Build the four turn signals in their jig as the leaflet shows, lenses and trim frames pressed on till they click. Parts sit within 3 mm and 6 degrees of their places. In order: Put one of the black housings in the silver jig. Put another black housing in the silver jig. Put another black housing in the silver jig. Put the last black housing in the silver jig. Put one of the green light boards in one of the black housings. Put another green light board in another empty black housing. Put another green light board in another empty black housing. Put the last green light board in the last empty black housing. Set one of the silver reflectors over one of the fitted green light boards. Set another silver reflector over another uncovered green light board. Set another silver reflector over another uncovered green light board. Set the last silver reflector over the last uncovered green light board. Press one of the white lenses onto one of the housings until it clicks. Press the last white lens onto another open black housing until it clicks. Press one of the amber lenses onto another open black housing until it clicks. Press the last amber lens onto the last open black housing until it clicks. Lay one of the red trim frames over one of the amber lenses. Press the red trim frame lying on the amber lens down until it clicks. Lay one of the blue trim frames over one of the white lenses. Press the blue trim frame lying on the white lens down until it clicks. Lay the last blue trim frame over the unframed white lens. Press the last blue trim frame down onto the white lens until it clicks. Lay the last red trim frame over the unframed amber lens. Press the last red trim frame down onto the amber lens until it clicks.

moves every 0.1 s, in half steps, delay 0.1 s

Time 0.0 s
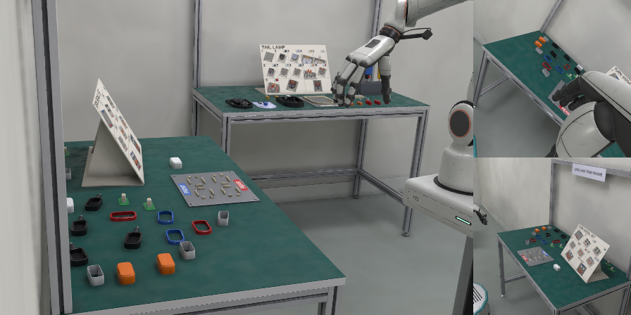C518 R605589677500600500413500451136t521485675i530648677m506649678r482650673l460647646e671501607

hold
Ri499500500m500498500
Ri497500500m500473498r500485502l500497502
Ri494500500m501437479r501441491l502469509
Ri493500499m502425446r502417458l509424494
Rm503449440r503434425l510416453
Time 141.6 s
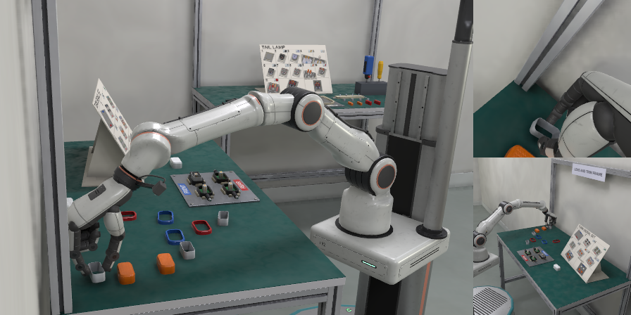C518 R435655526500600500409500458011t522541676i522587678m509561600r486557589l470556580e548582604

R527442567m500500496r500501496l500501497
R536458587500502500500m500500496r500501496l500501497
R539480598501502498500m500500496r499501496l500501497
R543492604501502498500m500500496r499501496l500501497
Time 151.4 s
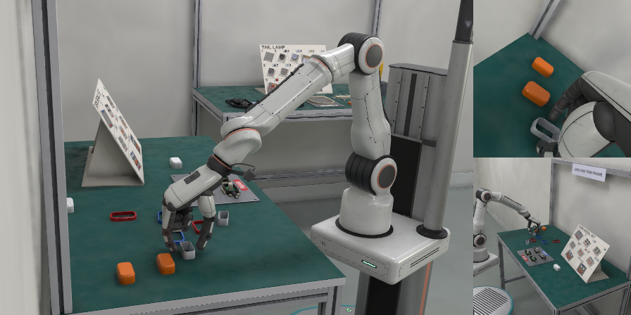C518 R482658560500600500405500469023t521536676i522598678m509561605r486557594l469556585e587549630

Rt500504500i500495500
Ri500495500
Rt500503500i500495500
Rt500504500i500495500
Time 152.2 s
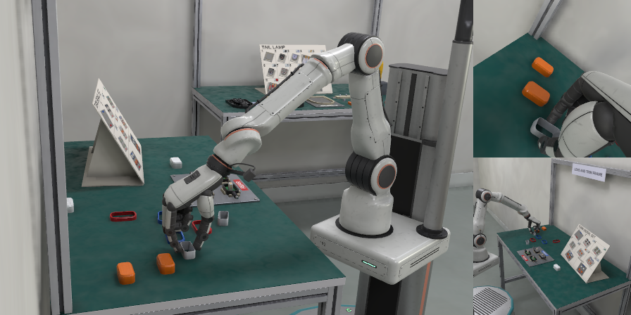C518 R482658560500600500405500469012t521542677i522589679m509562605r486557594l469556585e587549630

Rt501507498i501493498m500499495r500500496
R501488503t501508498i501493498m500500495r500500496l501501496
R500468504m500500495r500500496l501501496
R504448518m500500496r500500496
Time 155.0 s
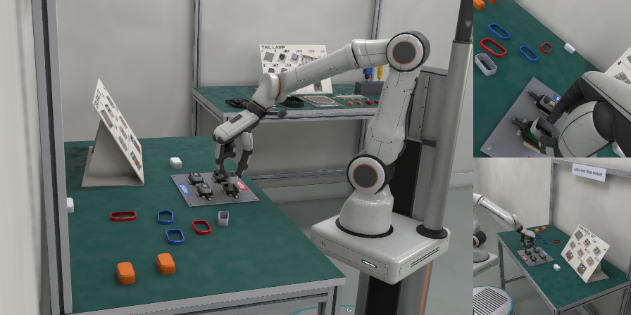C518 R505648664500600499405500467012t522543676i522588678m510564589r486561579l469559572e620547637

hold
hold
R499498497
hold
R499500497
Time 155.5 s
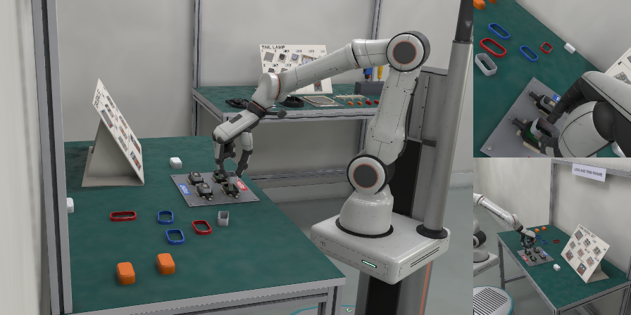C518 R505647663500600499405500467012t522543676i522588678m510564589r486561579l469559572e620547637

hold
hold
R499506502500502500500
R501514503500504500500
R501526503
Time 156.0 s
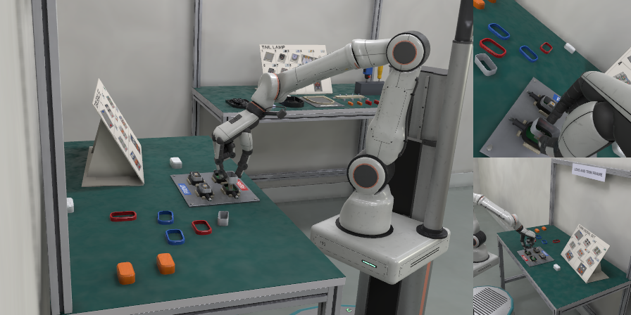C518 R504648663500600499405500468012t522543676i522588678m510564589r486561579l469559572e620547637

R502532501
R501530498
R500520500
R500510500
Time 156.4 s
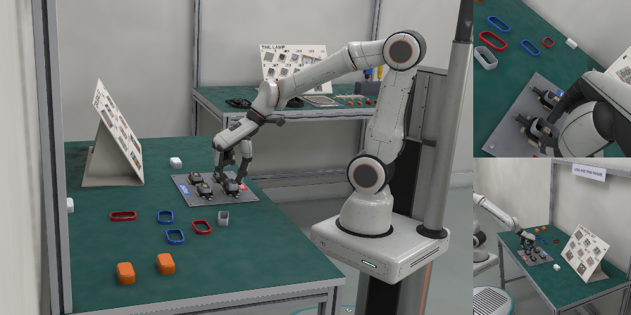C518 R505654664501600499405500469012t522543676i522588678m510564589r486561579l469559572e618546639

hold
hold
Rt500503499i500496499
R501502498t500499500i500499500
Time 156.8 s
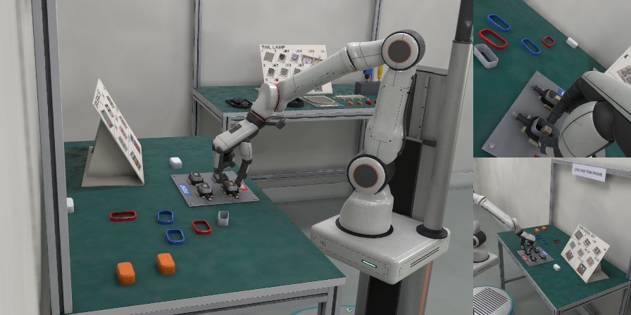C518 R504655664500600499405500469012t522543676i522588678m510564589r486561579l469559572e617546639

Ri500501500
Rt500499500i500502500
R500502500500500500500t500499500i500503500
Rt500498500i500504500
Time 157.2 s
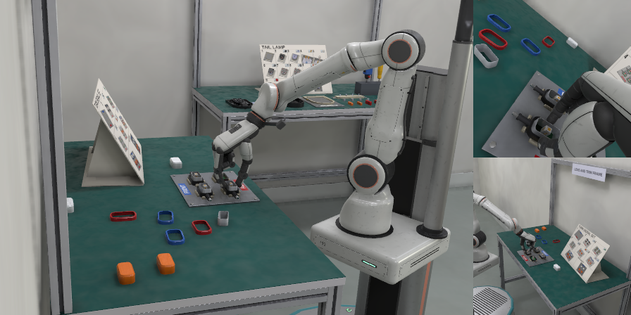C518 R504655664500600499405500469015t521541676i522589678m510564589r486561579l469559572e618546639

R500498500t500492500i499511500m500499506r500498505l501498504
R501492498i499511500l500498504
R500476488500502500500t500496500i500506500m499499508r500497509l501497508
R498466474500506500500m499500509r500499506l500499505
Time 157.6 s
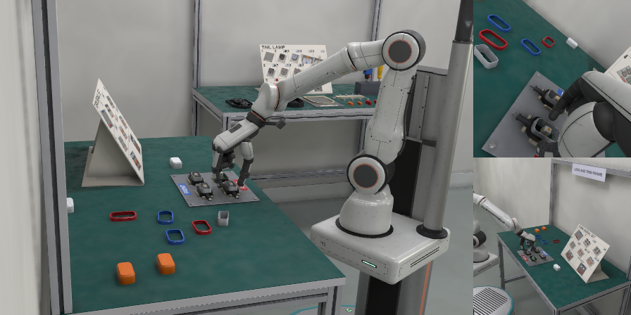C518 R505654663500600499405500469027t521533676i521601678m509563594r486559584l469557576e618546639

R497474443502510501500i500499500m500500508r500500505l500500504
R496490417502514501500m500500503r500500503l501500502
R496498417500512500500m500500503r500500503l501500502
R494498433500510500500i500499500l501500502
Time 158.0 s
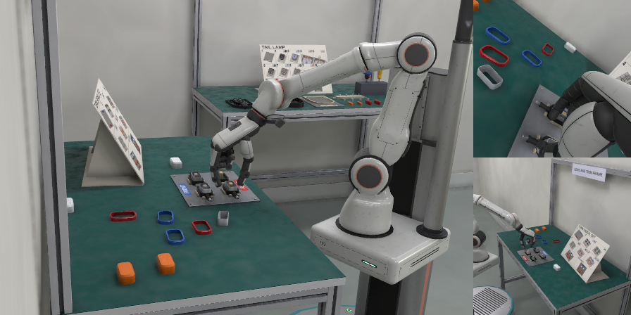C518 R504650650500600500403500477027t521533676i522601678m509562602r486558591l469556582e626548638

R495498442499508502500m500500503r500499502l500500502
R497498443499508502500
R498500446499508502500
R496500445498508499500
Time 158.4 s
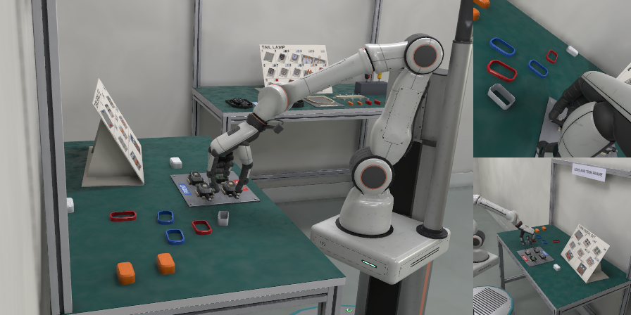C518 R503650637500600501401500484026t521534676i522600678m509562605r486557593l469556584e631549642

R496500445498510499500
R496498445499510502500
R497498448499508502500
R497500448497508501500
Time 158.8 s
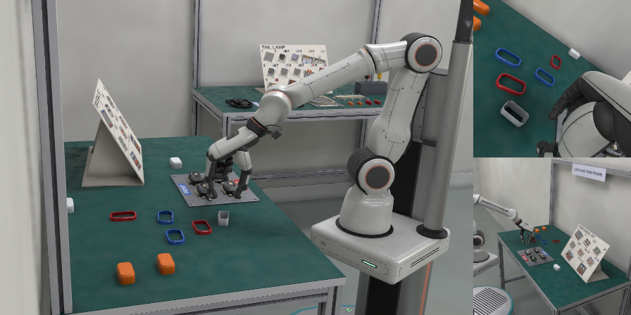C518 R502650626500600501400500490026t521534676i522600678m509562605r486557593l469556584e630549647

R497500448498508499500
R498500451500508500500
R497506452500506500500
R498512458497506501500
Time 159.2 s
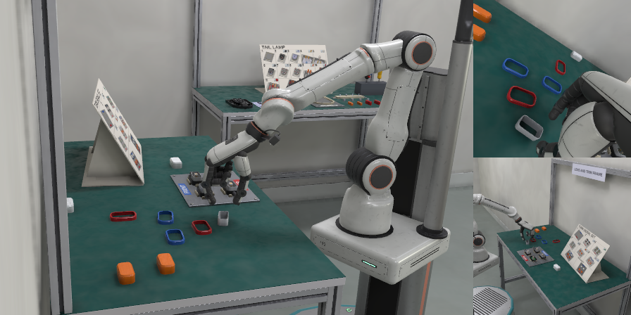C518 R502650615500600501400500496026t521534676i522600678m509562605r486557593l469556584e627548650

R498510474
hold
R500500500500500500500
hold
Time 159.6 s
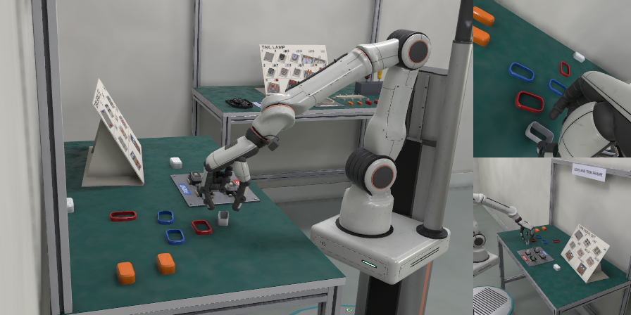C518 R502652610500600500400500499026t521534676i522600678m509562605r486557593l469556584e623547650

hold
R500510500500502500500
R500520500500506500500
R500530500
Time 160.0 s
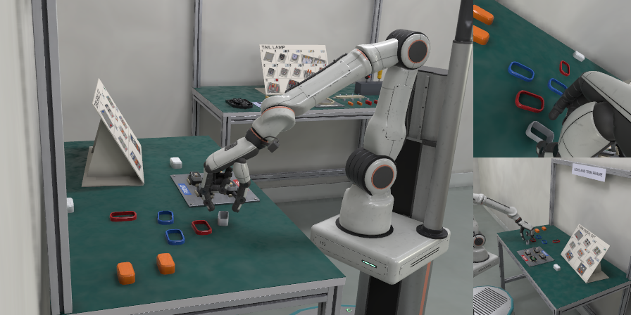C518 R502653610500600500400500500026t521534676i522600678m509562605r486557593l469556584e623547650

R500530500
R502520501
hold
hold
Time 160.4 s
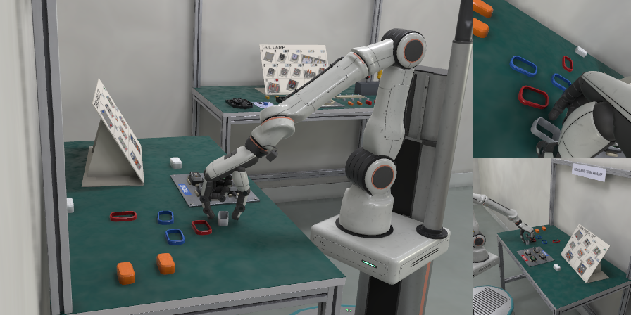C518 R502659610500600500400500501026t521533676i522600678m509562605r486557593l469556584e619547649

R500498500
Rt500502500i500498500
Rt500504500i500496500
Ri500496500
Rt500503500i500495500
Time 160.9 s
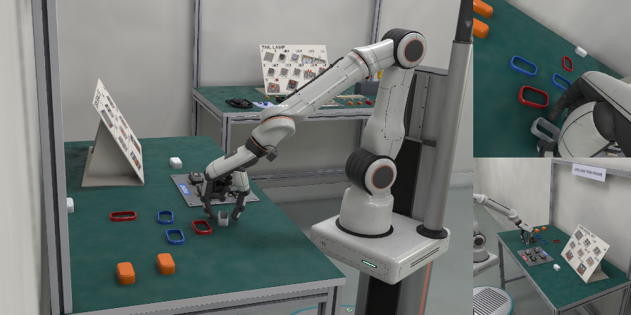C518 R502658610500600500400500501022t521536676i522598678m509562605r486557593l469556584e620547649

Rt500503500i499495500
Rt500503500i499495500
Rt500503500i500495500
Rt500503500i501495500
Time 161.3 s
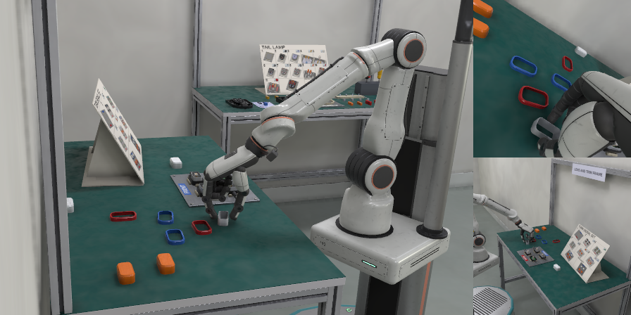C518 R502658610500600500400500501016t522540676i521592678m509562605r486557593l469556584e620547649

Rt500503500i501494500
Rt500504500i500494500
Rt500502500i500497499
Rt500506499i500495498m500500497r500500497l501500498
